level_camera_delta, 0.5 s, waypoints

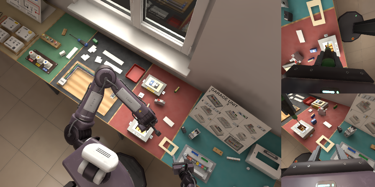R 234 1342 145, -8 70 71, 99 0 11, 50. L 46 1319 317, -1 100 1, -83 -1 -55, 29. Base. Camera 1508, 0 92 38, 100 -1 0

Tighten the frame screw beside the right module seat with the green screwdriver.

R500500500 L500493500500542500471 B500500500
